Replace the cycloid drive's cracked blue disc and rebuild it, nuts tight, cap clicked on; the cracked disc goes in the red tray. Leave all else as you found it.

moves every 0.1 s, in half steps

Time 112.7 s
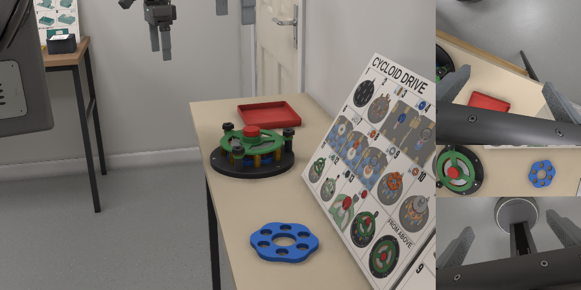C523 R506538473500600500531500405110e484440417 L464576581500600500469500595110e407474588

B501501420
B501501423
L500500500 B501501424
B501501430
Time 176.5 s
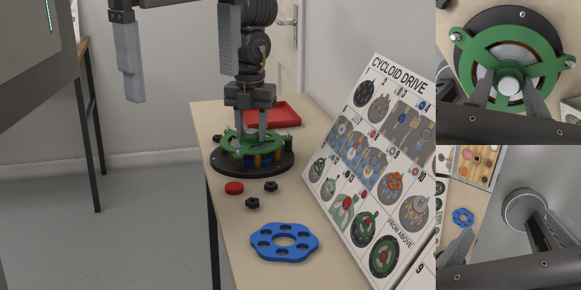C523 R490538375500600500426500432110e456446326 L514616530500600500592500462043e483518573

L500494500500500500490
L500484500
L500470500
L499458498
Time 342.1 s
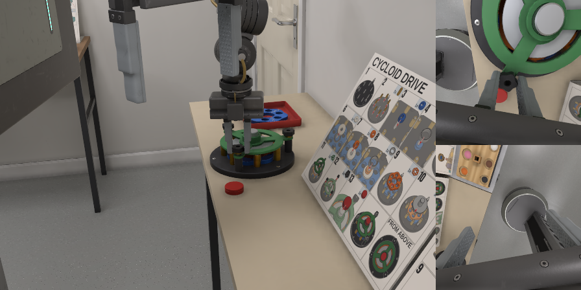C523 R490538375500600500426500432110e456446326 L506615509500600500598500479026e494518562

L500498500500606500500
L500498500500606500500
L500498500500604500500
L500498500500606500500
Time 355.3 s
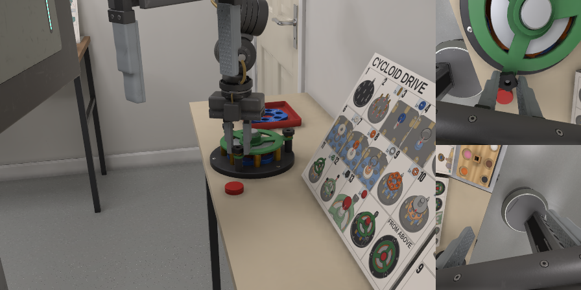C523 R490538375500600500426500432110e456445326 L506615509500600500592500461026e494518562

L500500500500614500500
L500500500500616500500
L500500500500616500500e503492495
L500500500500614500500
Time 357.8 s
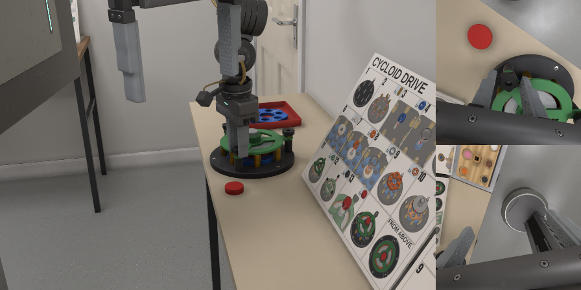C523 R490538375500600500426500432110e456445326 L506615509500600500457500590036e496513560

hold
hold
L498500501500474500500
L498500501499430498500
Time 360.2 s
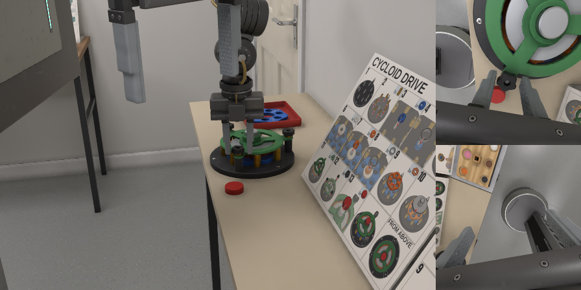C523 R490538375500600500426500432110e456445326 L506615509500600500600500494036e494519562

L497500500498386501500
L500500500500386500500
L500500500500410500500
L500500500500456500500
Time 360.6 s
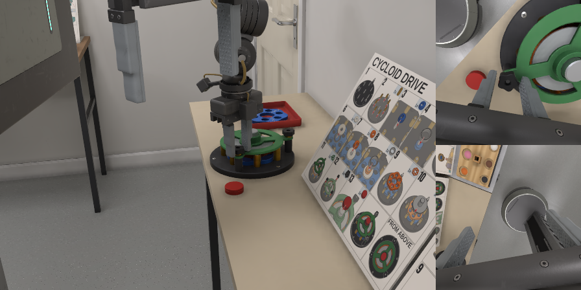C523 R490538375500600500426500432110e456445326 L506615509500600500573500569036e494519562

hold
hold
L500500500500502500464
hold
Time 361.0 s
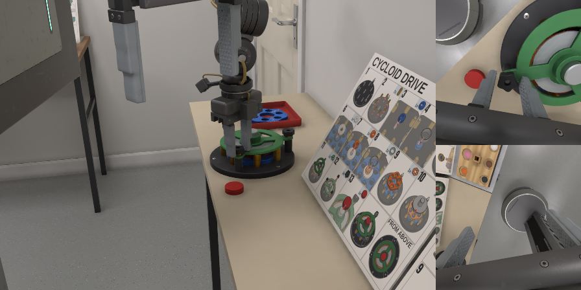C523 R490538375500600500426500432110e456445326 L506615510500600500572500569031e494520562

L500500500500500500500
hold
hold
hold
L499500498500526500500
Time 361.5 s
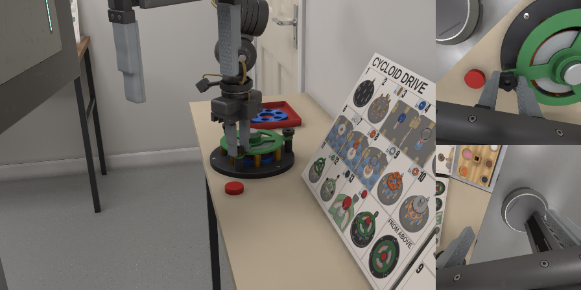C523 R490538375500600500426500432110e456445326 L506615510500600500573500568026e494520562

L499500498500570500500e503492498
L499500498500602500500
L499500498500612500500
L499500498500614500500
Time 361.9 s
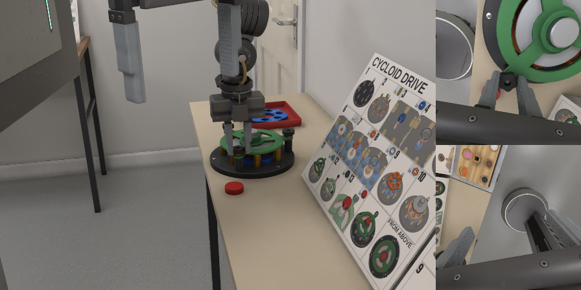C523 R490538375500600500426500432110e456445326 L506615509500600500600500502026e494519562

L499500498500614500500e505490496
L499500498500614500500
L500500500500614500500
L500500500500616500500
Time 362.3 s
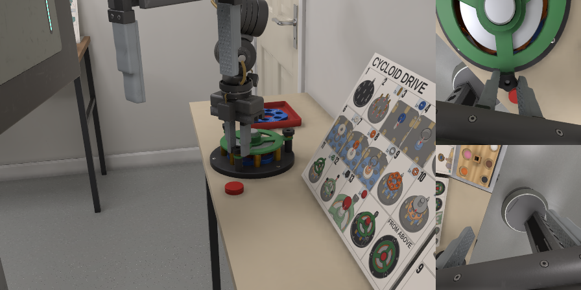C523 R490538375500600500426500432110e456445326 L506615509500600500569500427026e495518561

L500500500500616500500
L500500500500614500500e503492495
L500500500500616500500
L500500500500614500500
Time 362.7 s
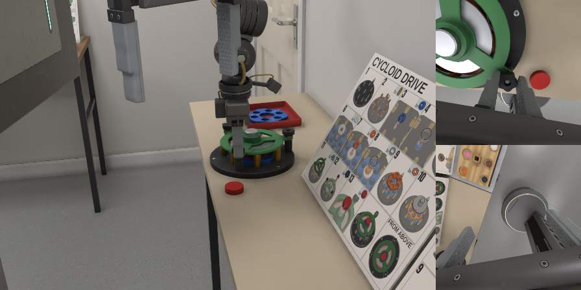C523 R490538375500600500426500432110e456445326 L505615509500600500503500400026e495517561

L500500500500616500500
L500500500500616500500e503492498
L500500500500616500500
L500500500500614500500
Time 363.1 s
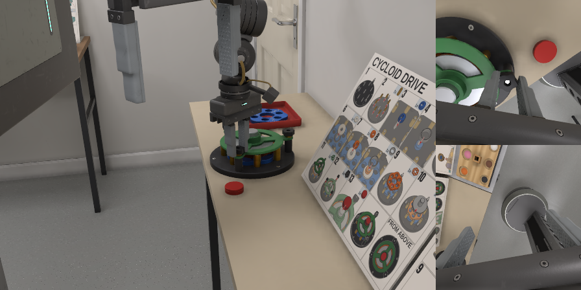C523 R490538375500600500426500432110e456446326 L505615509500600500421500439026e495516561

L500500500500616500500
L500500500500616500500e505490496
L502500499500614500500
L502500499500614500500
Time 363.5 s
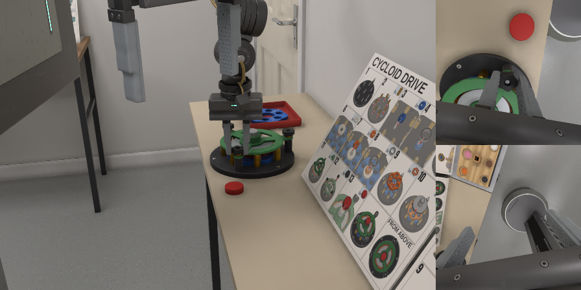C523 R490538375500600500426500432110e456446326 L505616509500600500400500508026e496514560

L502500499499614498500
L502500499499616498500e503492498
L502500499500616500500
L502500499500590500500
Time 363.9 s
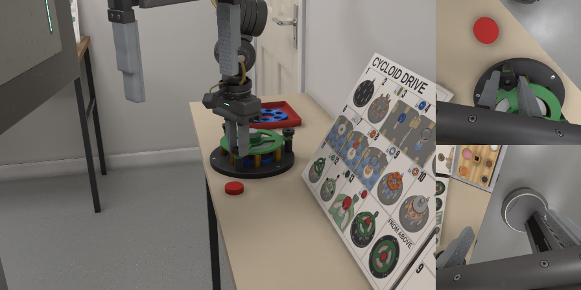C523 R490538375500600500426500432110e456446326 L505616510500600500438500579027e496513560

L500498497500548500500
hold
hold
hold
L499498498500504500515
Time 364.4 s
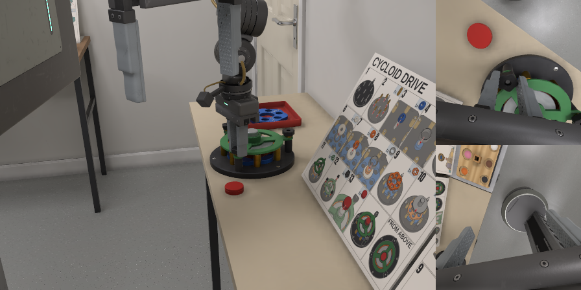C523 R490538375500600500426500432110e456446326 L505616510500600500455500589027e496513560

hold
hold
L500500500
hold
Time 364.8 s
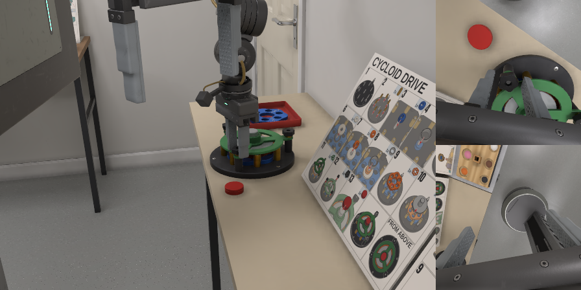C523 R490538375500600500426500432110e456446326 L505615509500600500456500590042e496513560

hold
L500490500
L500472500500504500500
L497462487500506500514
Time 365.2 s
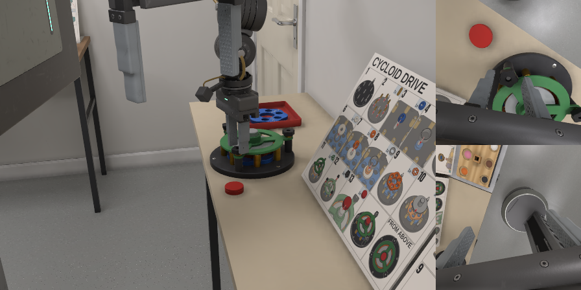C523 R490538375500600500426500432110e456446326 L506612509500600500458500591042e496512560

L494466467500506500500
L492484445500506500500
L490506426500508500500
L491534431500506500500
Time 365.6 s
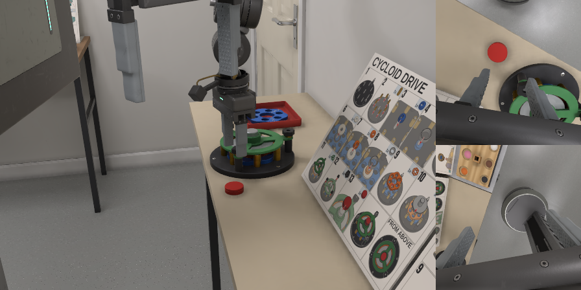C523 R490538375500600500426500432110e456446326 L504609499500600500462500593056e502510552

L494558448500506500500e538540442
L495566471500506500500
L496556488500508500500
L498536497
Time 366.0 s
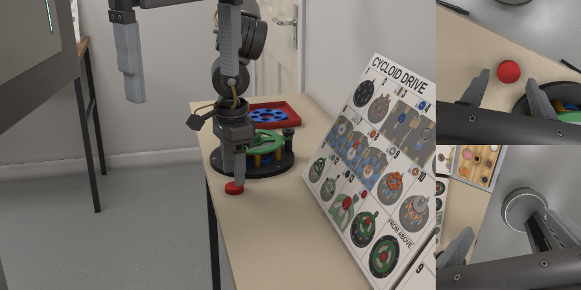C523 R490538375500600500426500432110e456445326 L502623492500600501467499594056e507519542

L500516500
hold
hold
hold
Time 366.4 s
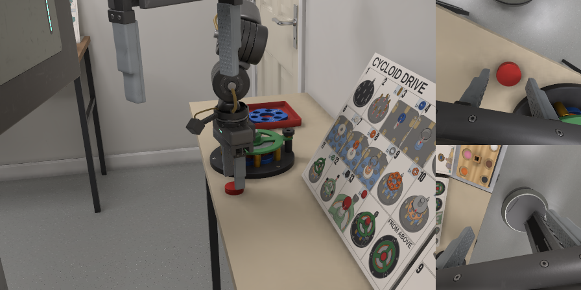C523 R490538375500600500426500432110e456445326 L502624491500600500467500594056e507521542

L500512500
L498522501
L498524501
L500518500
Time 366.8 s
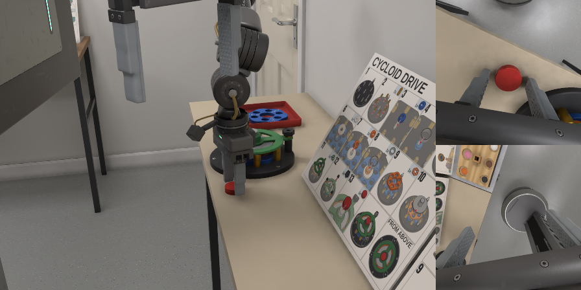C523 R490538375500600500426500432110e456445326 L502628492500600500467500594056e507523542

L500510500
hold
L500500500
L499500498500500500460
L500500500500500500460
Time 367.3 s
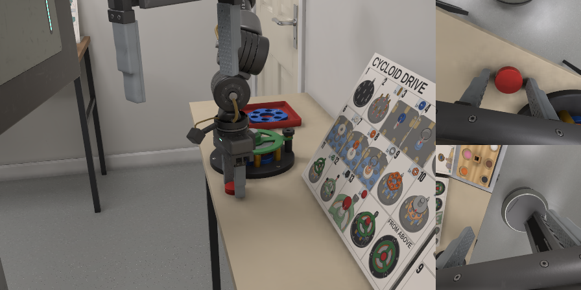C523 R490538375500600500426500432110e456445326 L502629492500600500467500594056e507524542

L500500500500500500460
hold
L500500500500500500460
hold
L500498500
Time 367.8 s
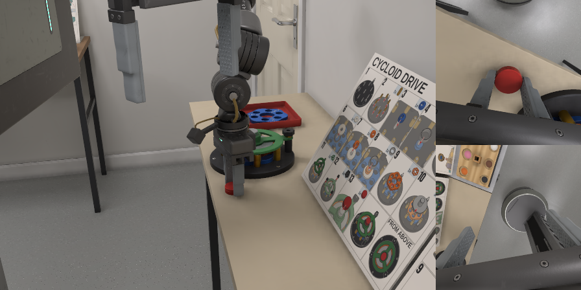C523 R490538375500600500426500432110e456445326 L503629492500600500467500594039e507524542

L500486500500492500500
L500470500500482500500
L500448503500472500500
L500430510500468500500
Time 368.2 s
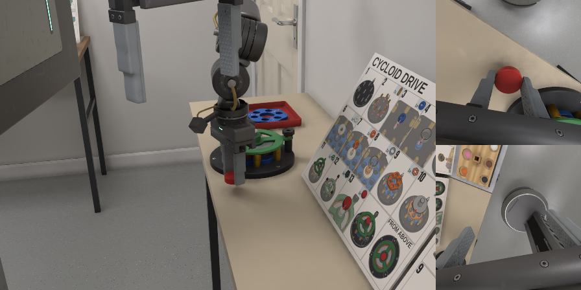C523 R490538375500600500426500432110e456445326 L503621492500600500453500589039e507520543

L507414525500466500500
L514410543500466500500e469426548
L518428567500466500500
L523454587501466502500
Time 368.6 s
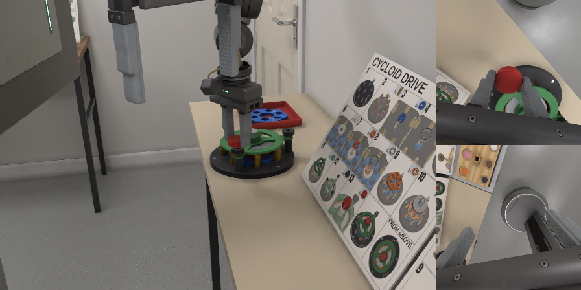C523 R490538375500600500426500432110e456446326 L505606500501600500436500577039e500507553

L527476601498464501500
L530496604500466500500
L527510598500466500500
L525516582502466499500e456508541
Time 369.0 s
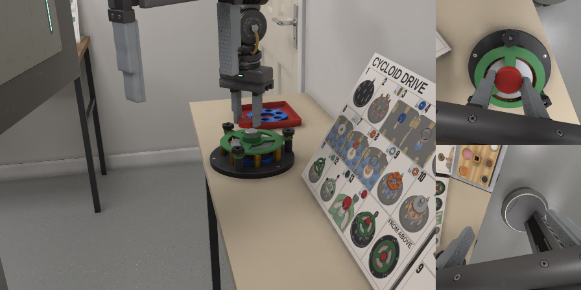C523 R490538375500600500426500432110e456446326 L511603521500600499418500558039e486507569

L517524556502466499500e475506523
L509526531502468499500e492510506
L504518512500480500500e497514502
Le498506501
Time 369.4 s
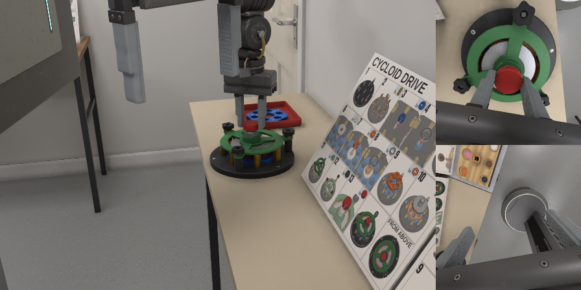C523 R490538375500600500426500432110e456445326 L514608530500600500408500539039e483509573

hold
hold
hold
hold
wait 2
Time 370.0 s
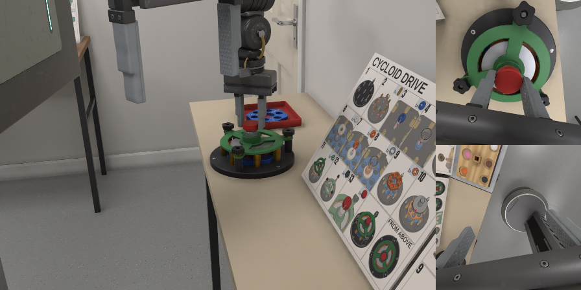C523 R490538375500600500426500432110e456445326 L514608530500600499408500539039e483509573

hold
L499506498
L500514500
L500516500
L500514500
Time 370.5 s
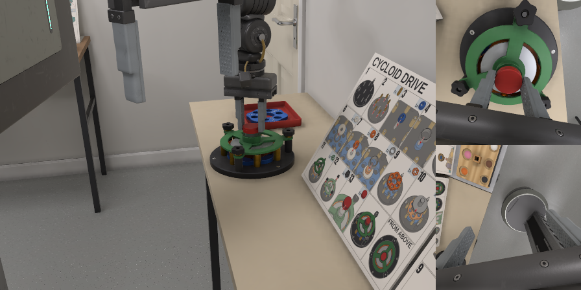C523 R490538375500600500426500432110e456445326 L514610530500600499408500539039e483510572

L500516500
L500520500500500500500
L500520500
L500514500
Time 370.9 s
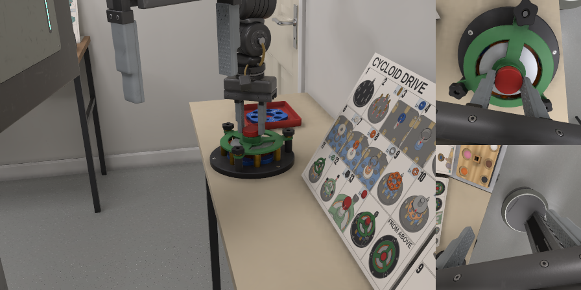C523 R490538375500600500426500432110e456445326 L514612530500600500408500539039e484511572

L500514500
hold
hold
L500504500
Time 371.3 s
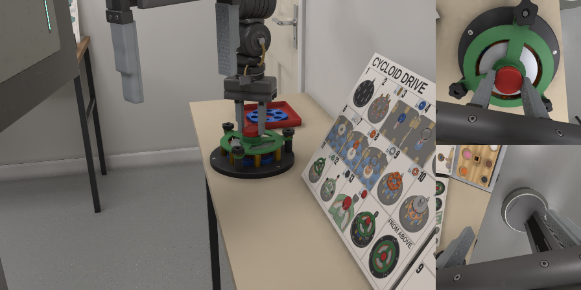C523 R490538375500600500426500432110e456445326 L514612530500600500408500539039e484511572

L500494500
L500492500
hold
hold
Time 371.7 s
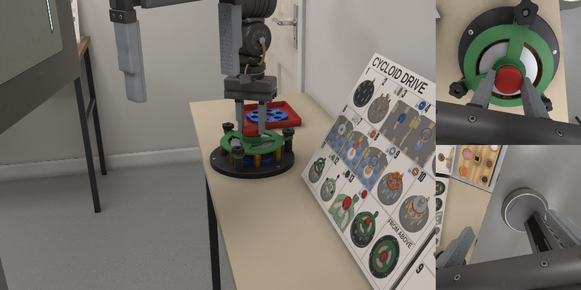C523 R490538375500600500426500432110e456445326 L514612530500600500408500539039e484511572

hold
L499498498
L500500497500500500521
hold
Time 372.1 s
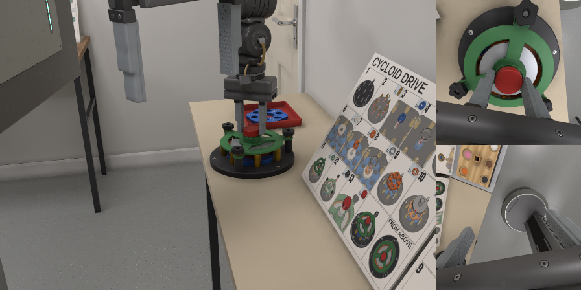C523 R490538375500600500426500432110e456445326 L514612529500600500408500539049e484511572

L500500500
hold
L498500501
L500484500
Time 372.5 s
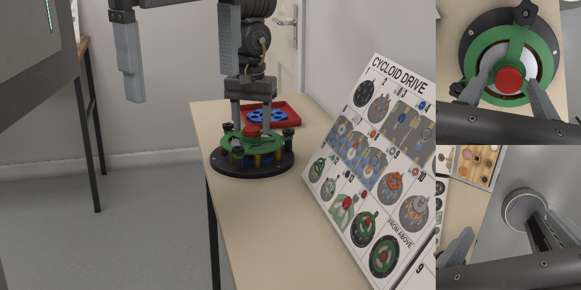C523 R490538375500600500426500432110e456445326 L514612530500600500408500539060e484511572

L499466498500498500500
L495448497500492500500
L489436496500486500500
L482420494500484500500
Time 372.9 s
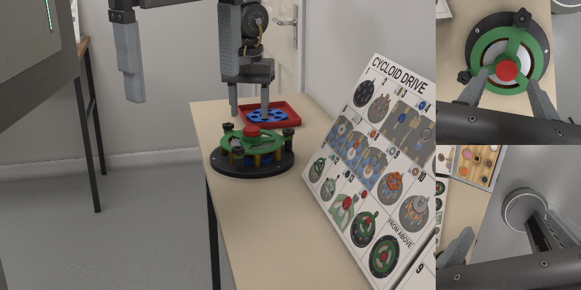C523 R490538375500600500426500432110e456445326 L513599529501600499405501532060e481506574

L479412493501482502500
L479414493501482502500e484454502
L481422492501482502500e484450502
L482442494501482502500e486454501
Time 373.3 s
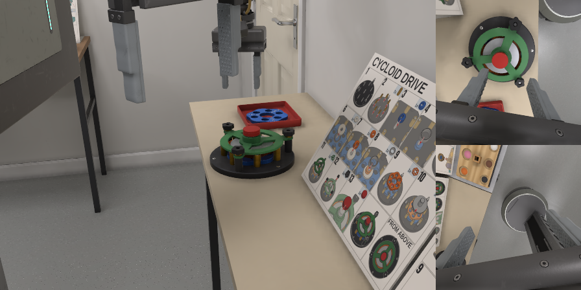C523 R490538375500600500426500432110e456445326 L509584528501600500402501521060e477497576

L486460496500484500500e489468499
L492480496500490500500
L497494500
hold
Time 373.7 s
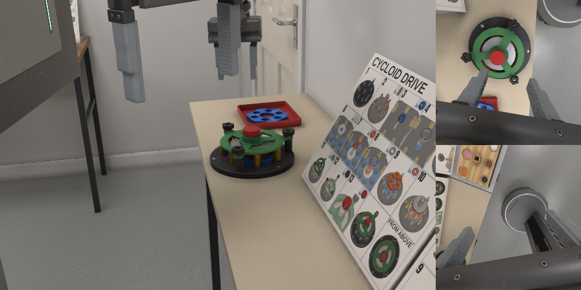C523 R490538375500600500426500432110e456445326 L507578527501600500401501514060e475493576

hold
hold
hold
hold
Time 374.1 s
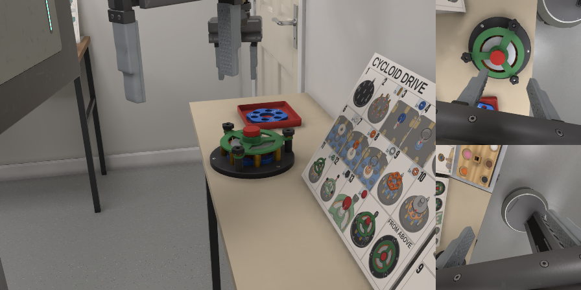C523 R490538375500600500426500432110e456445326 L507578527501600500401501514060e475493576

hold
hold
hold
hold
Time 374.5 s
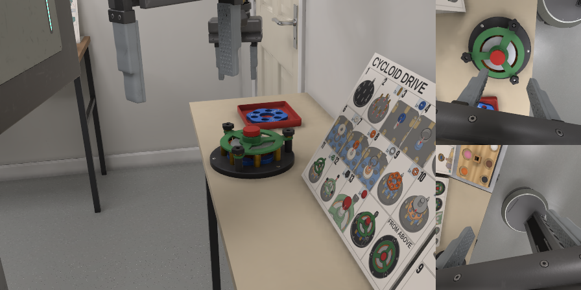C523 R490538375500600500426500432110e456445326 L507579527501600500401500514060e475493576

done
